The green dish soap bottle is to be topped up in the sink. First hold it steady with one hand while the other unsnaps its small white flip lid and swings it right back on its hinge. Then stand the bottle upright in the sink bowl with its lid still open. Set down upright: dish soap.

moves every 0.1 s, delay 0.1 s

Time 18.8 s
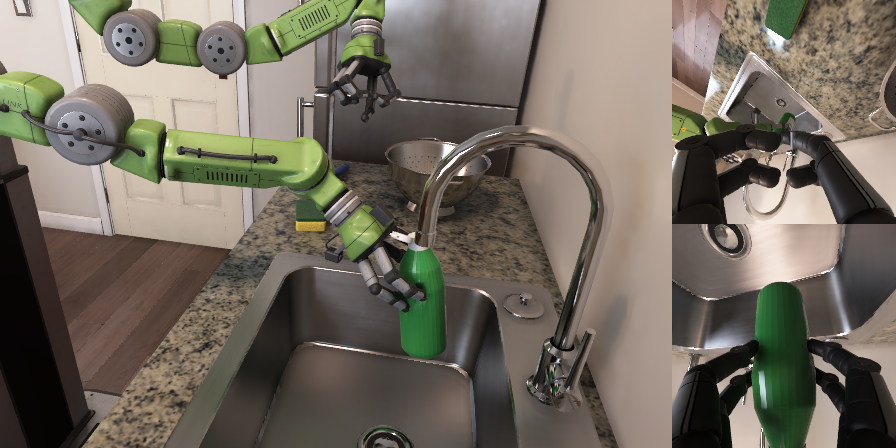C527 R536608409571561466543500590049t519467646i518532646m482535647r482465646e416552422 L517562485501583444586528543000t500500647i518489608m482489608r482511608e444538516

R498523500e503522500 L497523500e501523500
R498519500e502522500 L497520500e501522500
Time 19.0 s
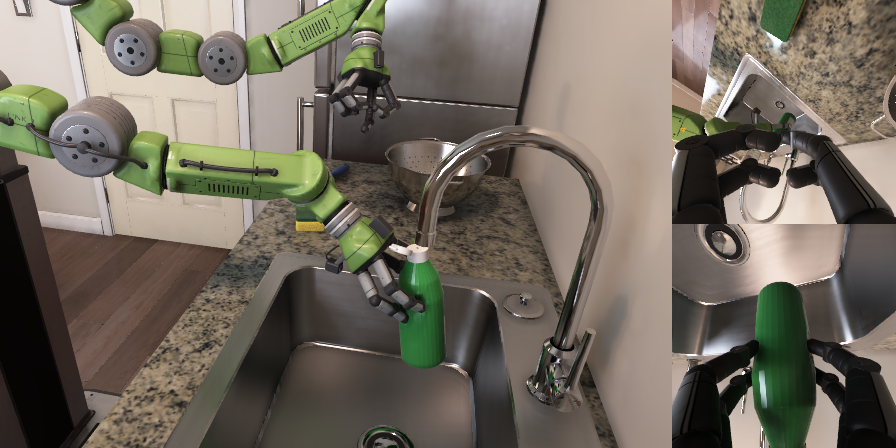C527 R536614409571561466543500590049t519467646i518532646m482535647r482465646e416557422 L517568485501583444586528543000t500500647i518489608m482489608r482511608e444543516

R497519500e502522500 L497521500e501522500
R497520500e502521500 L498521499e502522500
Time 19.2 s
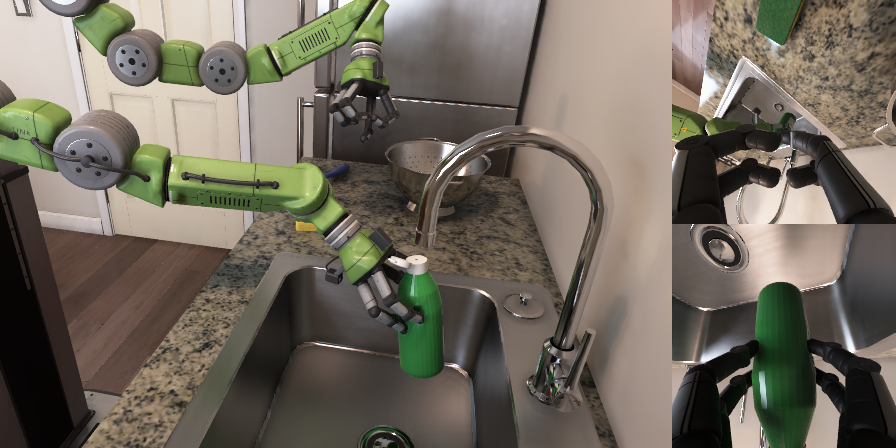C527 R537618410572561466543500590049t519467646i518532646m482535647r482465646e416562422 L517573485501583444586528543000t500500647i518489608m482489608r482511608e444548516

R498521499e503521500 L498522499e502522500
R499521499e503521500 L498521499e501522500
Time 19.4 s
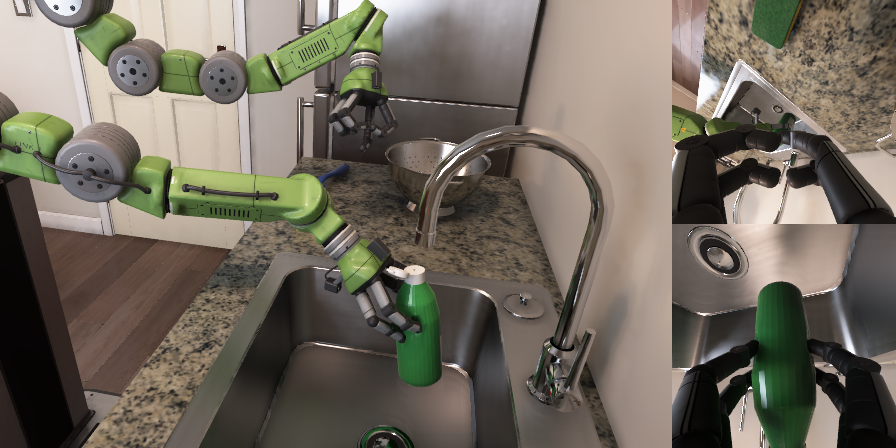C527 R536623410571561466543500590049t519467646i518532646m482535647r482465646e416566422 L516577485501583444586528543000t500500647i518489608m482489608r482511608e444553516

R498521499e502522500 L498521500e501522500
R498519500e502521500 L498520500e501522500
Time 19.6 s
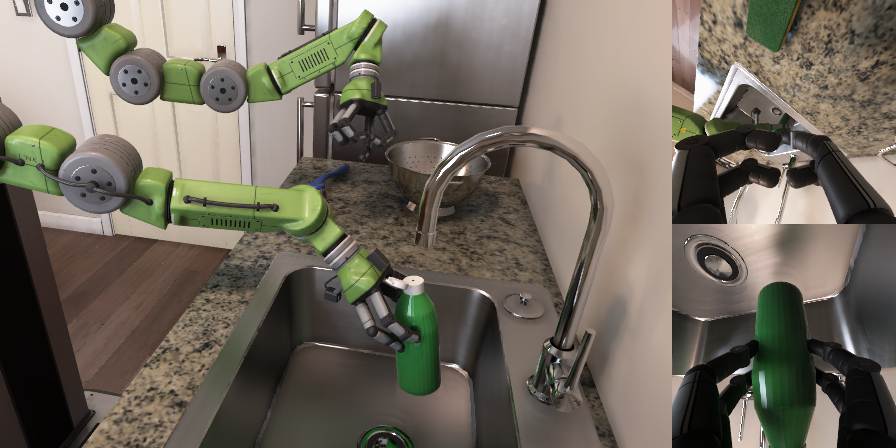C527 R536628409571561466543500590049t519467646i518532646m482535647r482465646e416571422 L517582485501583444586528543000t500500647i518489608m482489608r482511608e444558516

R498518500e502521500 L498520500e501521500
R498515500e501520500 L497516500e502519500
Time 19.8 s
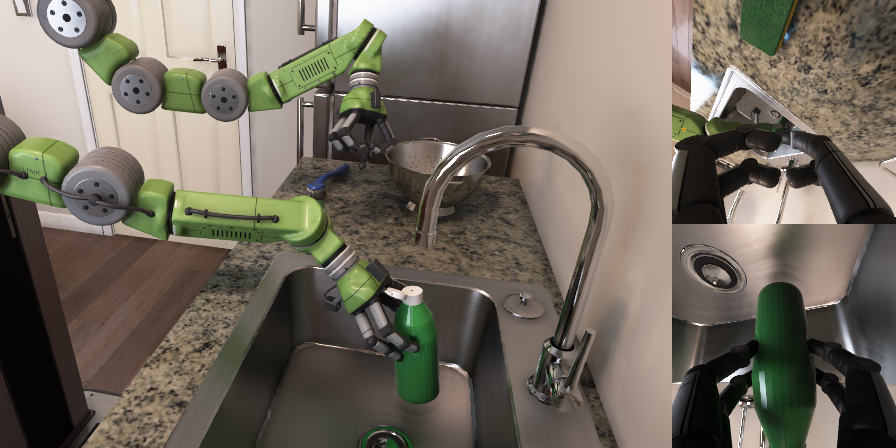C527 R537632409572561466543500590049t519467646i518532646m482535647r482465646e416576422 L517587485501583444586528543000t500500647i518489608m482489608r482511608e444562516

R498508500e501515500 L498509499e502513500
Re502506500 Le503506500
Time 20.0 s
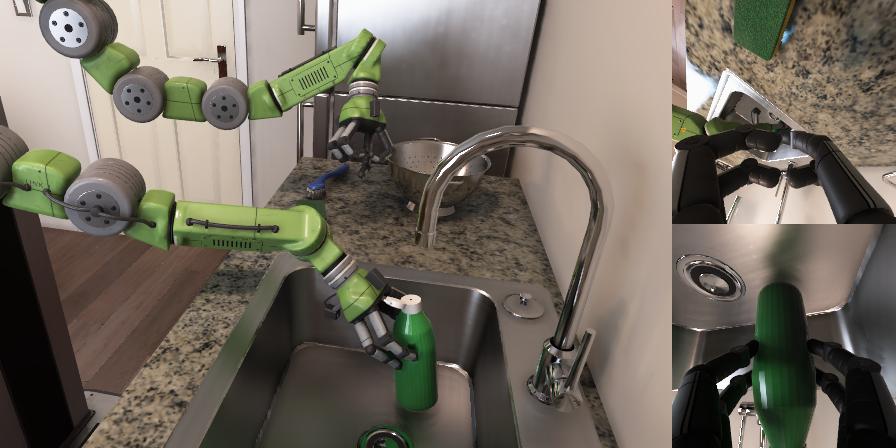C527 R537636410572561466543500590049t519467646i518532646m482535647r482465646e416580422 L517591485501583444586528543000t500500647i518489608m482489608r482511608e444566516

hold
hold
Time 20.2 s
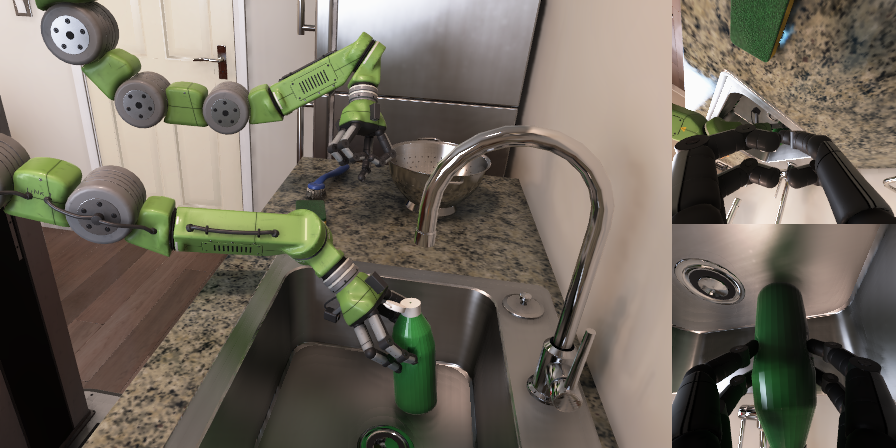C527 R536637410571561466543500590049t519467646i518532646m482535647r482465646e416582422 L517592485501583444586528543000t500500647i518489608m482489608r482511608e444568516

hold
hold
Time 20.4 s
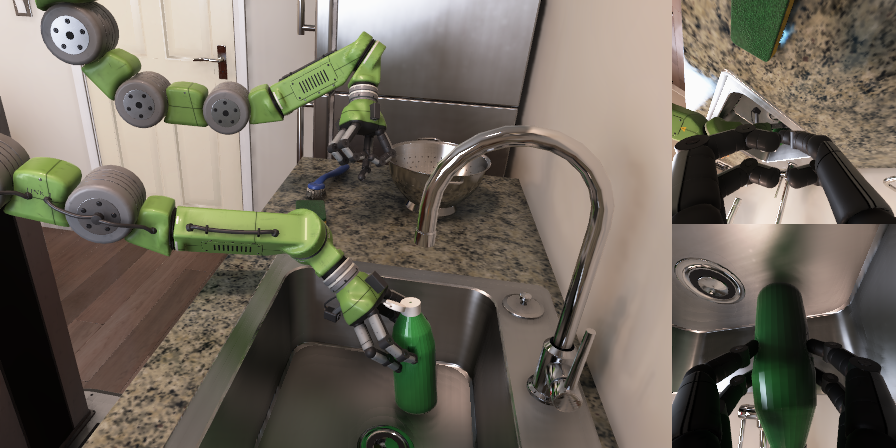C527 R536637410571561466543500590049t519467646i518532646m482535647r482465646e416582422 L517591484501583444586528543000t500500647i518489608m482489608r482511608e444568516

hold
hold
L497499500
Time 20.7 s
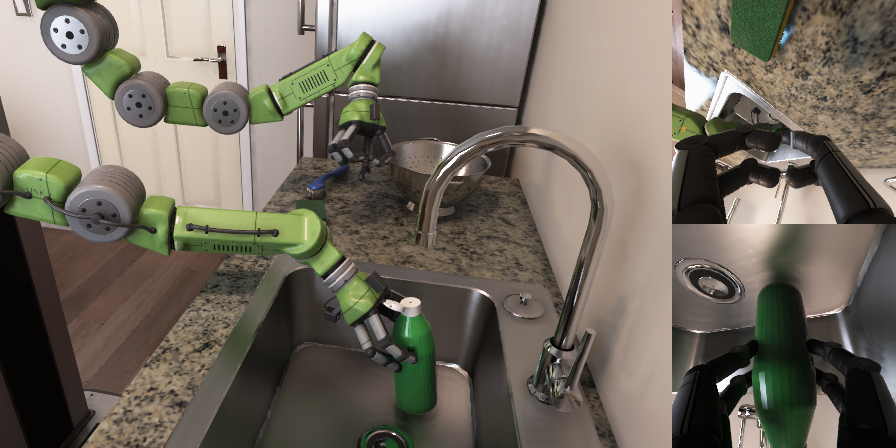C527 R537637410571561466543500590049t519467646i518532646m482535647r482465646e416582422 L517592485501583444586528543000t500500647i518489608m482489608r482511608e444568516

hold
hold
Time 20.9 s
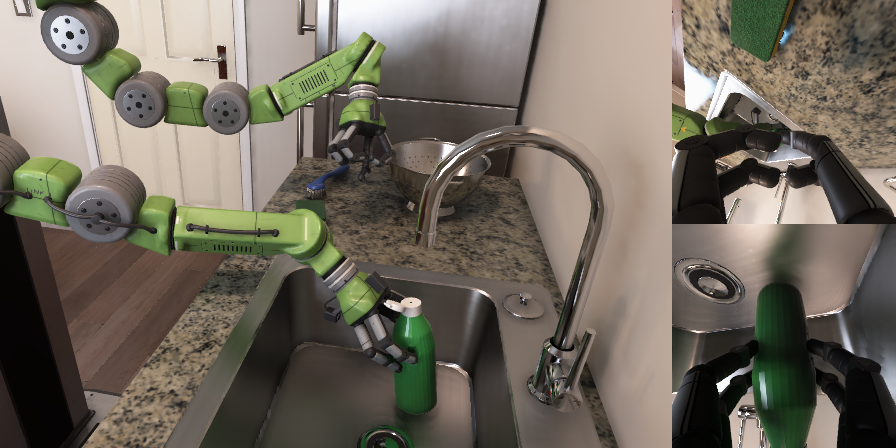C527 R537637410571561466543500590049t519467646i518532646m482535647r482465646e416582422 L517592485501583444586528543000t500500647i518489608m482489608r482511608e444568516

R498500499502500502500
R498502499504500504500
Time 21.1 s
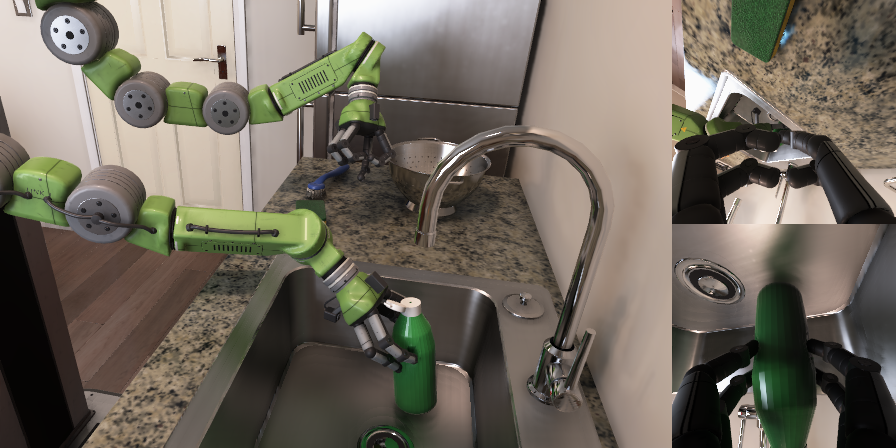C527 R536637410571561466543500590049t519467646i518532646m482535647r482465646e416582422 L517592485501583444586528543000t500500647i518489608m482489608r482511608e444568516

R499503499505500505500
R499504499505500505500
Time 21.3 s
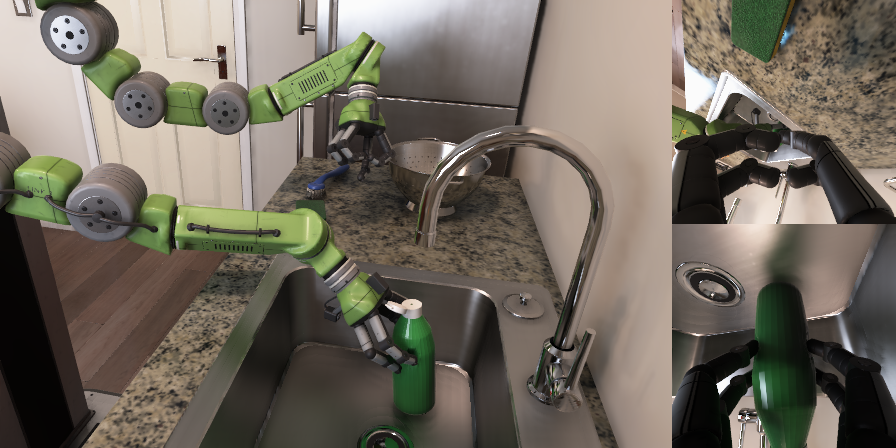C527 R536638410570564468543499590049t519467646i518532646m482535647r482465646e417581421 L516592485501583444586528543000t500500647i518489608m482489608r482511608e444568516

R498503499503500504500
R497504500
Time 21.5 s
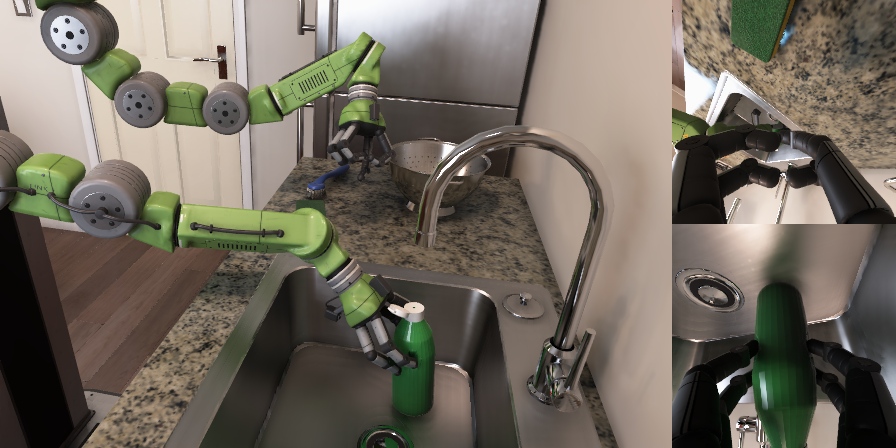C527 R537639409567567470543497590049t519467646i518532646m482535647r482465646e419579421 L517592485501583444586528543000t500500647i518489608m482489608r482511608e444568516

R497504500
R497497500
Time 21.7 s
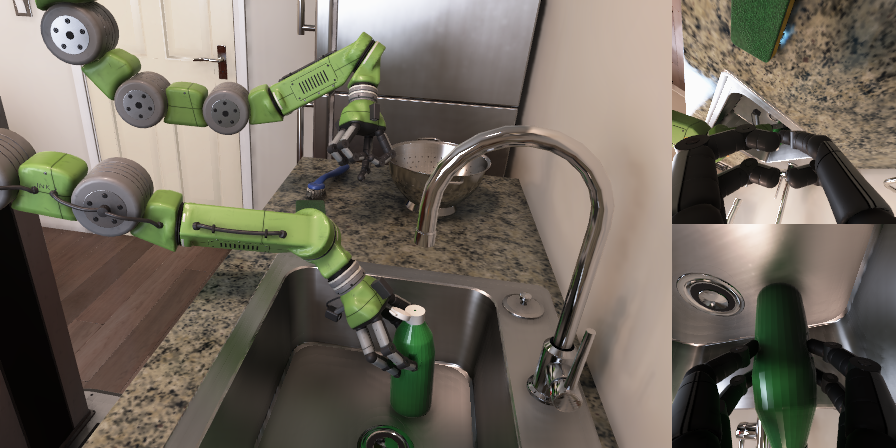C527 R537640409566569470543497590049t519467646i518532646m482534647r482465646e420578421 L517592485501583444586528543000t500500647i518489608m482489608r482511608e444568516

hold
hold
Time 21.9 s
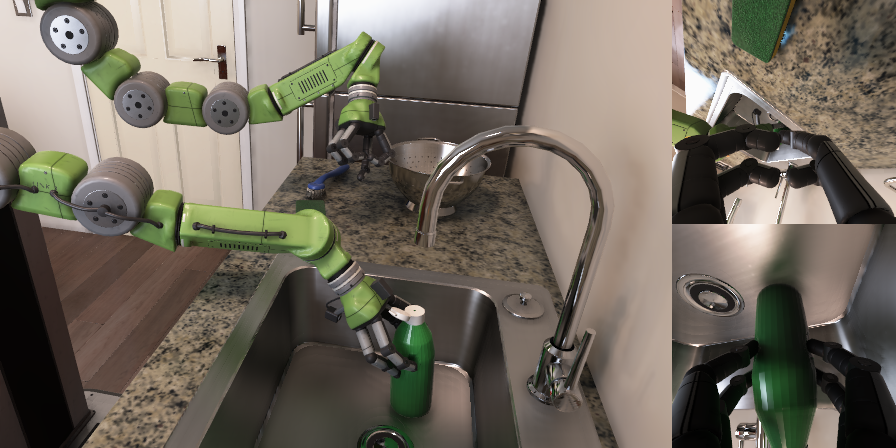C527 R536640410566569470543497590049t519467646i518532646m482534647r482465646e420578421 L516592485501583444586528543000t500500647i518489608m482489608r482511608e444568516

Rr500515497
hold
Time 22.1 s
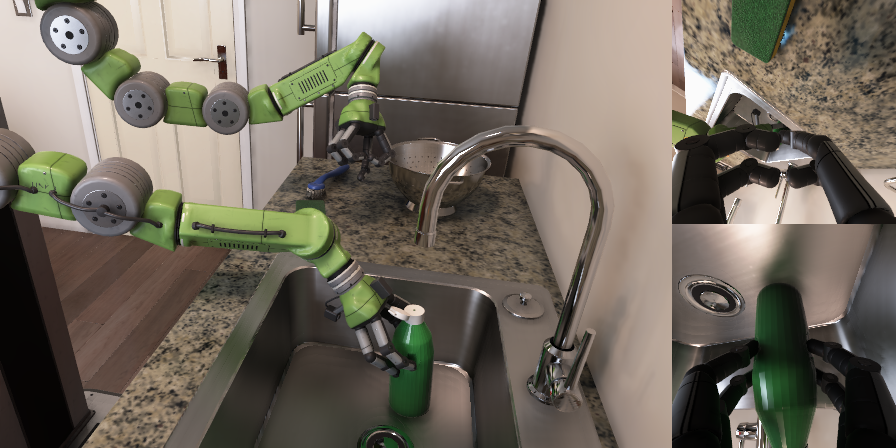C527 R536640410566569471543497590049t519467646i518532646m482534647r482465646e420578421 L517592485501583444586528543000t500500647i518489608m482489608r482511608e444568516

hold
hold
hold
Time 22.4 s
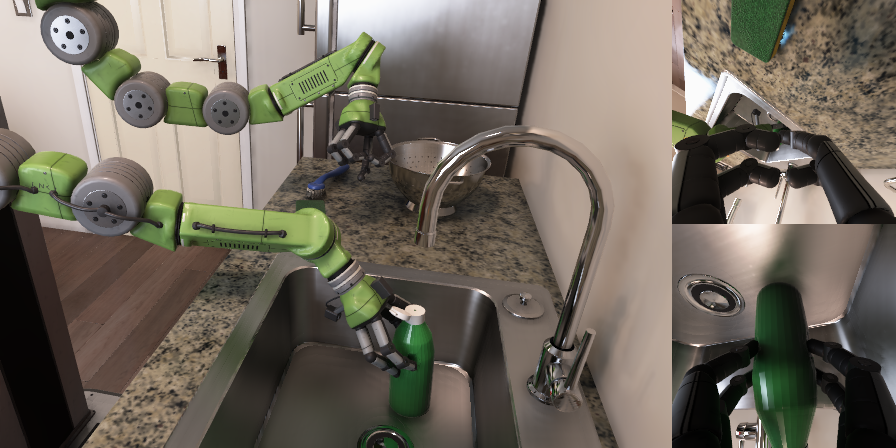C527 R536640410566569471543497590049t519467646i518532646m482534647r482465646e420578421 L516592485501583444586528543000t500500647i518489608m482489608r482511608e444568516

R499499499t500510498i500486497m500486497
Rt500501500i500495500m500495499r500505500
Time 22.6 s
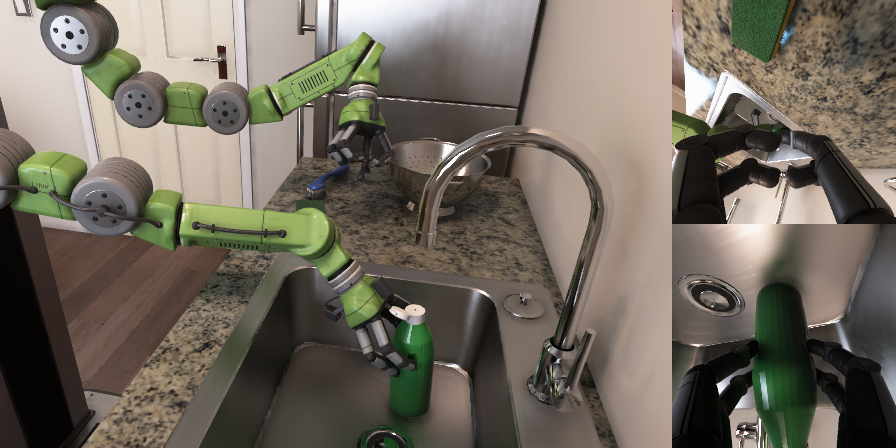C527 R536640410566569471543497590049t519467646i518532646m482534647r482465646e420578421 L516592485501583444586528543000t500500647i518489608m482489608r482511608e444568516

Rt500489501i500510501m500508500r500492501
Rt500483500i500518500m500516500r500485500
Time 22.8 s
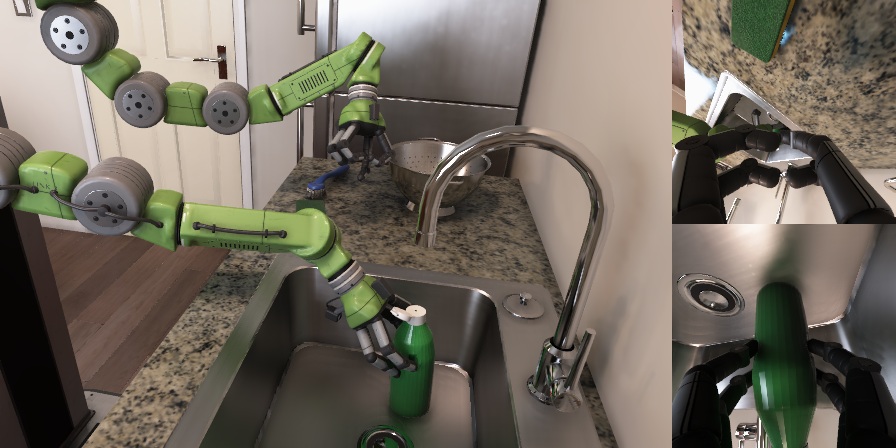C527 R537640409566569471543497590052t519466646i518534647m482535647r482464647e420578421 L517592485501583444586528543000t500500647i518489608m482489608r482511608e444568516

Rt499483500i500518500m500517500r500486500
Ri500513499m500512499r500489499
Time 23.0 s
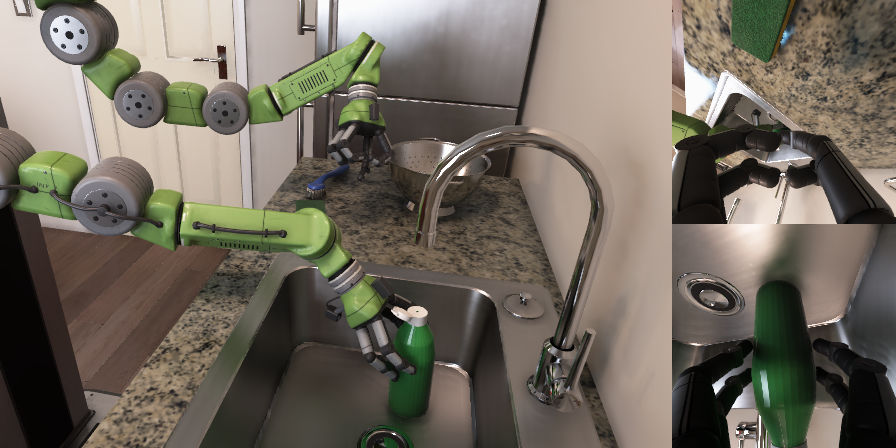C527 R537640409566569470543497590073t519455647i518544647m482544647r482455647e420578421 L516592485501583444586528543000t500500647i518489608m482489608r482511608e444568516

Rt500497500i500505499m500504499r500495499
Ri500500499r500499500
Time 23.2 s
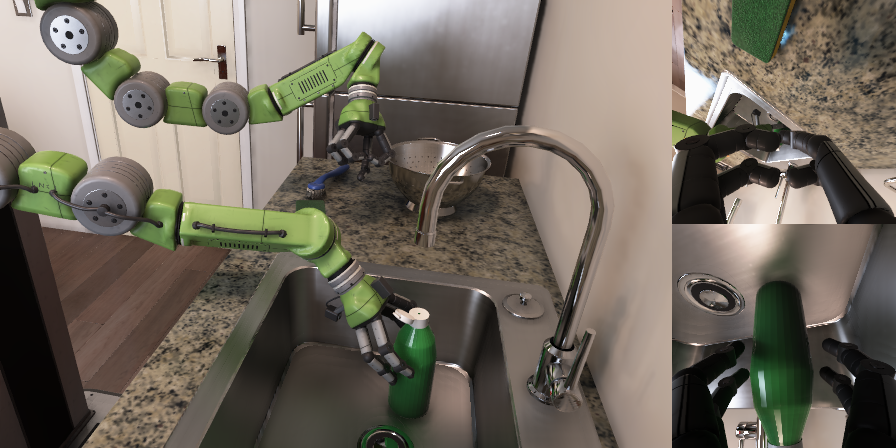C527 R537640409566569470543497590088t518448647i518552647m482551647r482449647e420578421 L516592485501583444586528543000t500500647i518489608m482489608r482511608e444568516

R497498500t500498500i500502500m500503500r500498500
R493493502t500494500i500506500m500507500r500494500
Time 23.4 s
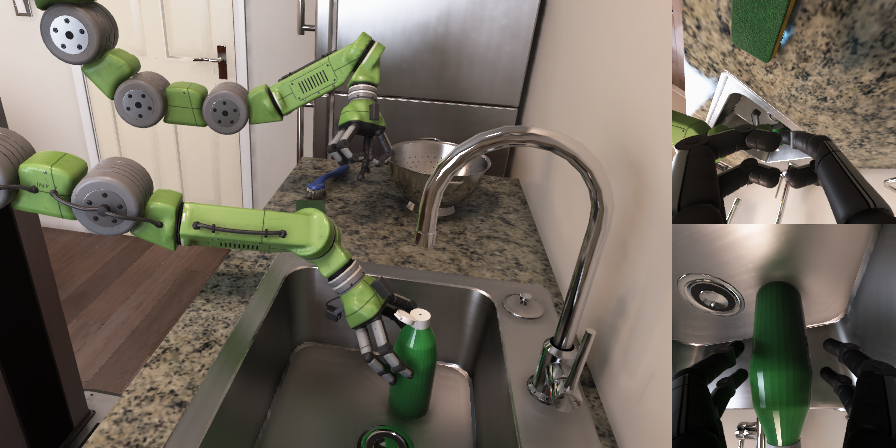C527 R537640409566569470543497590087t519449647i518552646m482551646r482448647e420578421 L516592485501583444586528543000t500500647i518489608m482489608r482511608e444568516

R488486504
R483477507t500496500
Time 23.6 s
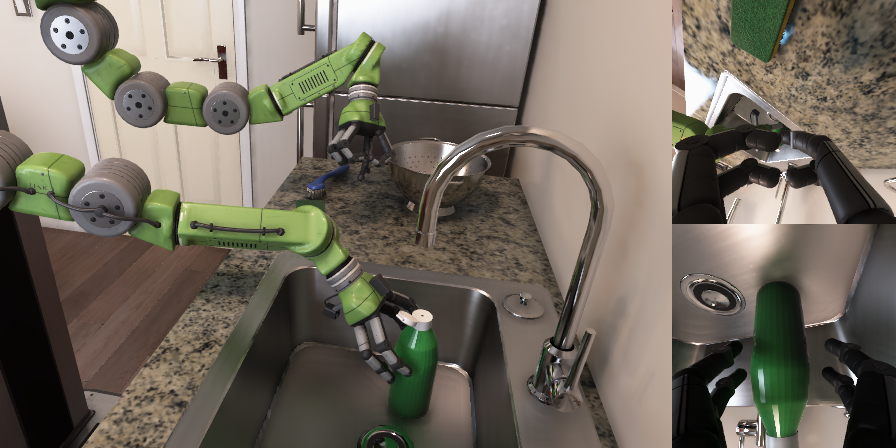C527 R535638410566569471543497590094t518445647i518555647m482555646r482445647e419579421 L517592485501583444586528543000t500500647i518489608m482489608r482511608e444568516

R479468508i500502500
R478462509
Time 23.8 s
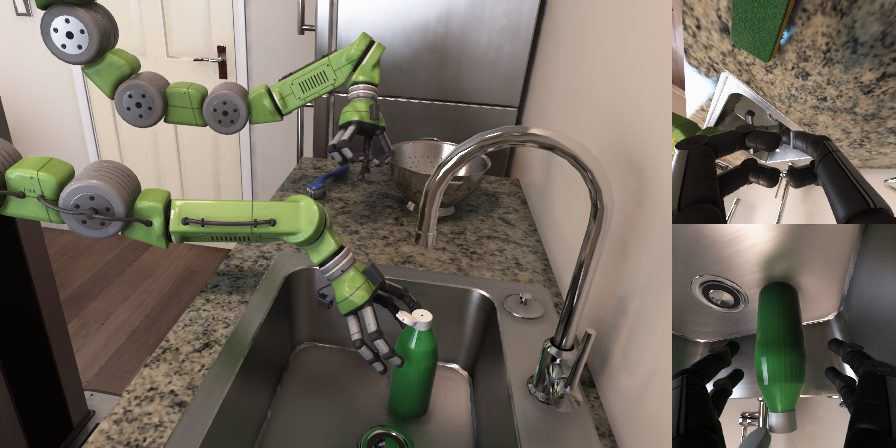C527 R532633412566569471543497590099t518443647i518557646m482558646r482442646e415580421 L516592485501583444586528543000t500500647i518489608m482489608r482511608e444568516

R478459509
R480457509
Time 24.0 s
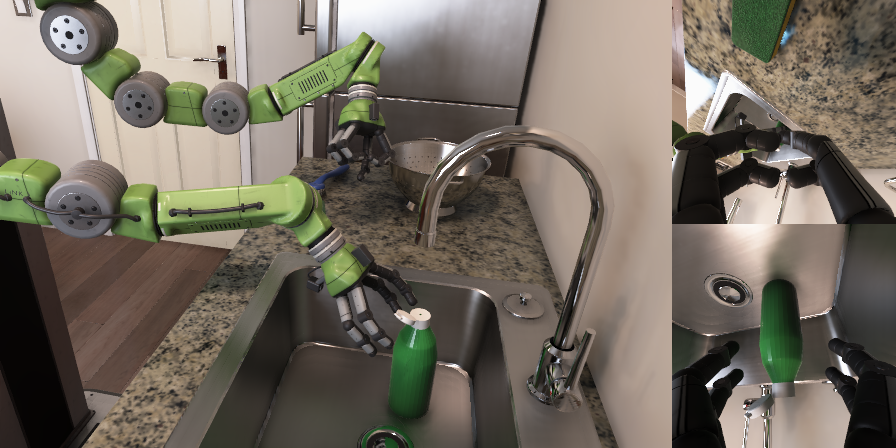C527 R527625414566569471543497590099t518442647i518558646m482558646r482442646e410580422 L516592485501583444586528543000t500500647i518489608m482489608r482511608e444568516

R480457509
R480457509
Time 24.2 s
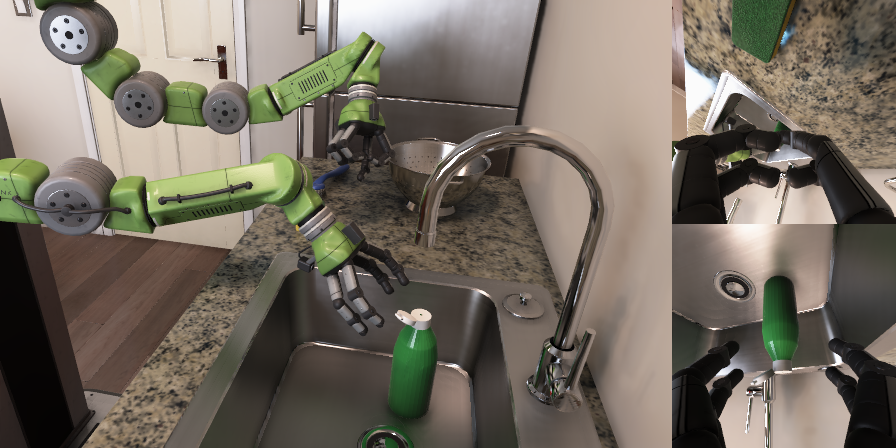C527 R523617416566569471543497590099t518442647i518558646m482558646r482442646e406579422 L516592485501583444586528543000t500500647i518489608m482489608r482511608e444568516

R479458509e488487503 Le501501500
R479461509
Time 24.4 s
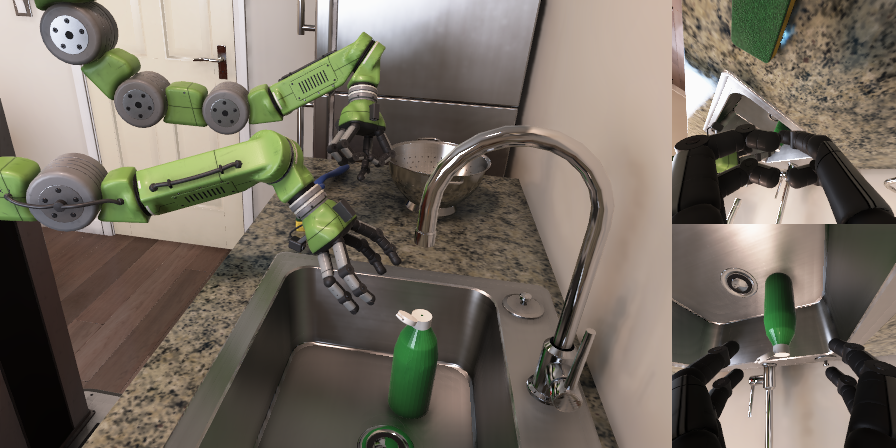C527 R519608418567569471543497590099t518442647i518558646m482558646r482442646e403578423 L516592485501583444586528543000t500500647i518489608m482489608r482511608e444568516

R480466509
R483476507
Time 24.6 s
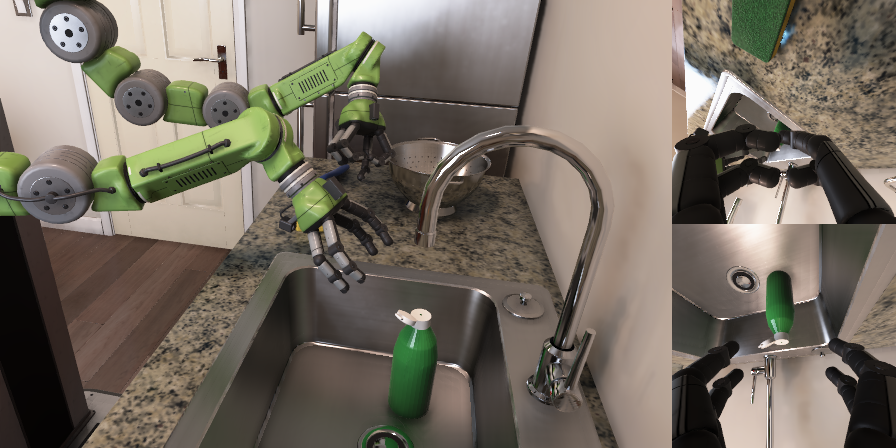C527 R515600420567569471543497590100t518442647i518558646m482558646r482442646e400575423 L516592485501583444586528543000t500500647i518489608m482489608r482511608e444568516

R489484504
R494493501
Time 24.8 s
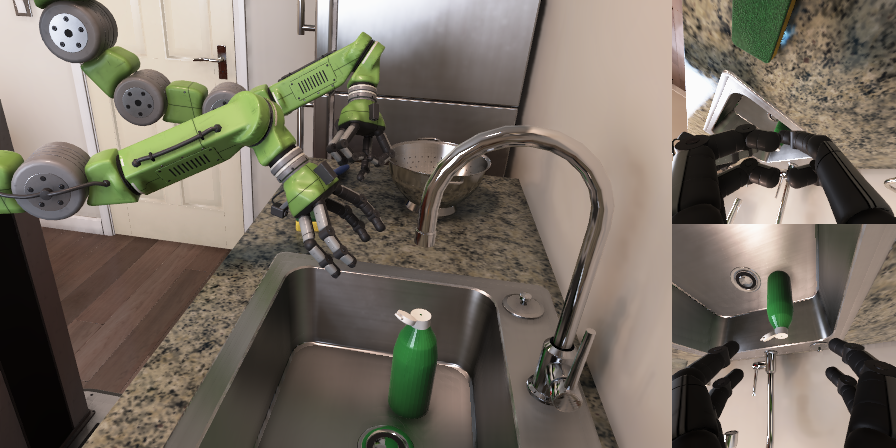C527 R512596421566569471543497590100t518442647i518558646m482558646r482442646e398574423 L516592485501583444586528543000t500500647i518489608m482489608r482511608e444568516

hold
hold
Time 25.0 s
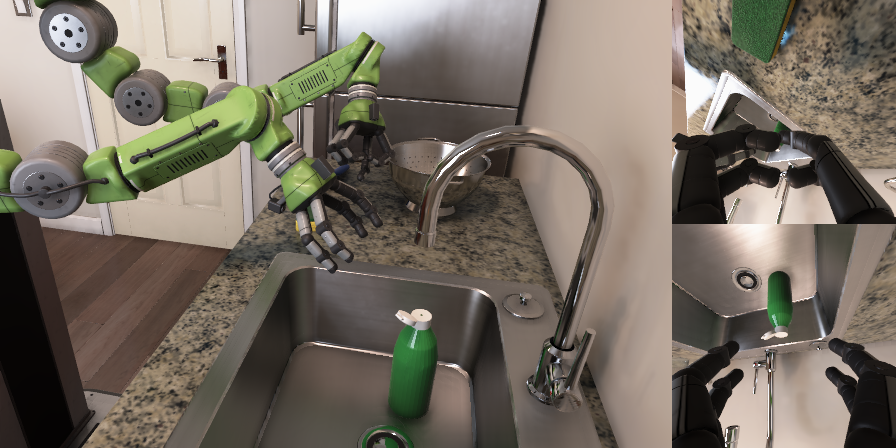C527 R511595421566569471543497590099t518442647i518558646m482558646r482442646e397574424 L516592485501583444586528543000t500500647i518489608m482489608r482511608e444568516

hold
hold
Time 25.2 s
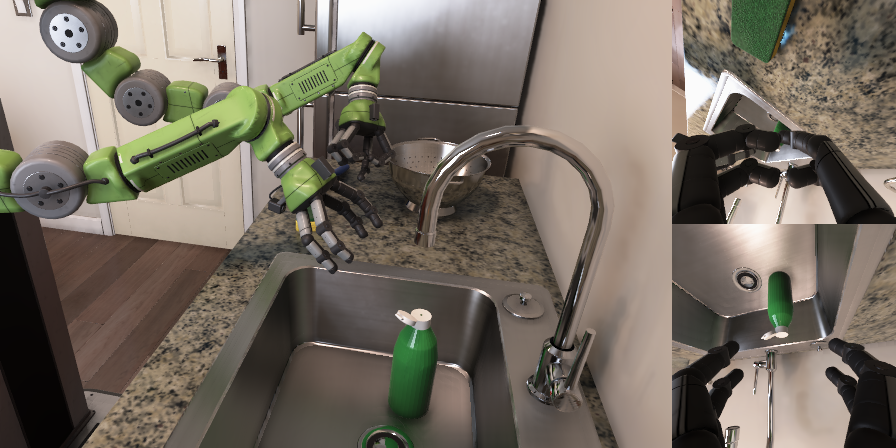C527 R512595421566569470543497590099t518442647i518558646m482558646r482442646e397574424 L516592485501583444586528543000t500500647i518489608m482489608r482511608e444568516

hold
hold
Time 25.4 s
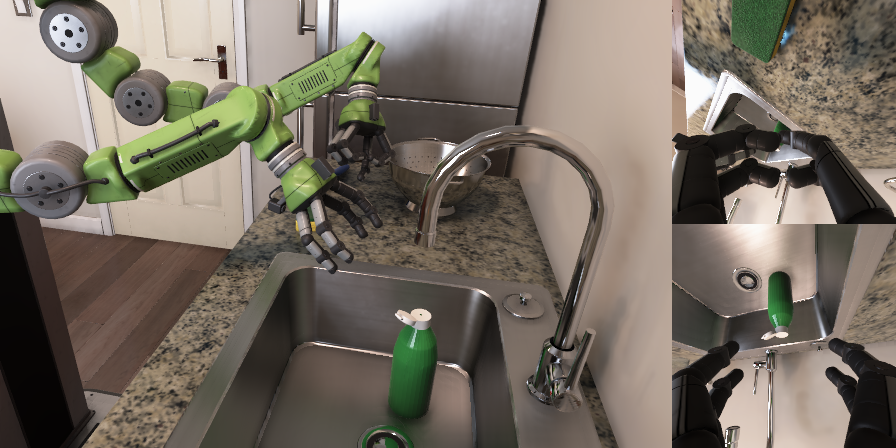C527 R511595421566569470543497590099t518442647i518558646m482558646r482442646e397574424 L516592485501583444586528543000t500500647i518489608m482489608r482511608e444568516

hold
hold
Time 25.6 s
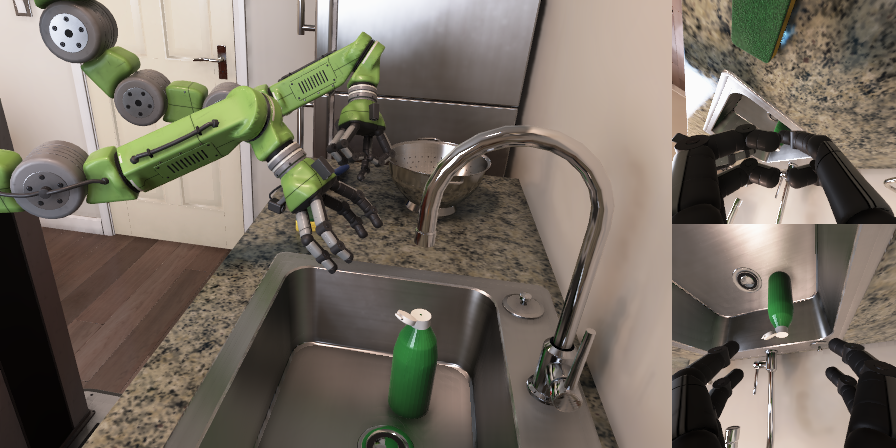C527 R511595421566569470543497590099t518442647i518558646m482558646r482442646e397574424 L516592485501583444586528543000t500500647i518489608m482489608r482511608e444568516

hold
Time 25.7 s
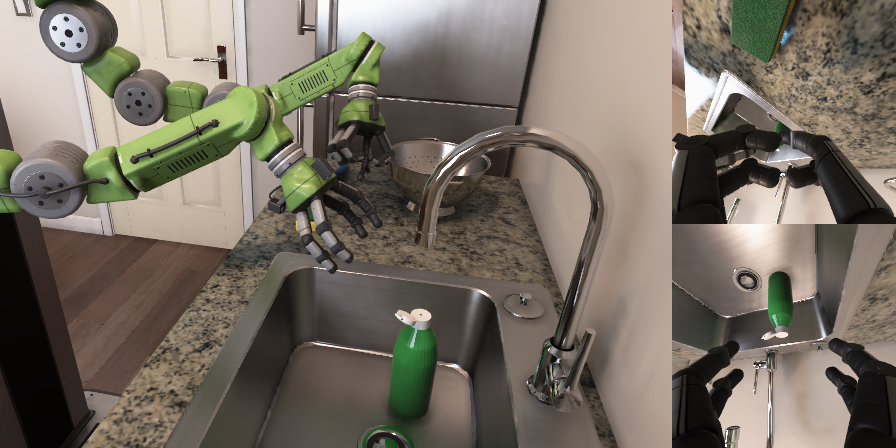C527 R511595421566569470543497590099t518442647i518558646m482558646r482442646e397574424 L516592485501583444586528543000t500500647i518489608m482489608r482511608e444568516

R499499500
done
